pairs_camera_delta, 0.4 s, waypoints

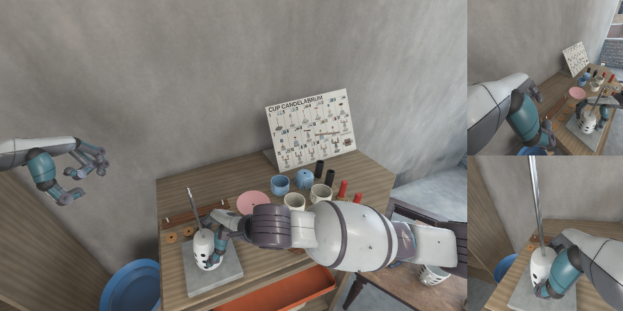R -76 262 605, -46 81 37, -31 -53 78, 68, tips 21 14 153, 34 100 155, 10 104 154. L -317 67 476, 50 74 44, -20 60 -78, 29, tips 24 -24 134, 24 -92 135, 9 -54 93. Camera 652, -10 -80 -59

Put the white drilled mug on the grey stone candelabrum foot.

R: position x=+1 y=+1 z=+0 rotation rx=+0.0 ry=+0.1 rz=+0.0 grip=+4 thumb thumb_x=+0 thumb_y=-3 thumb_z=+0 index index_x=+0 index_y=+3 index_z=+0 middle middle_x=+0 middle_y=+3 middle_z=+0 | L: position x=+1 y=+1 z=+0 grip=+1 thumb thumb_x=+0 thumb_y=+0 thumb_z=+1 index index_x=+0 index_y=+0 index_z=+0 middle middle_x=+0 middle_y=+0 middle_z=+0
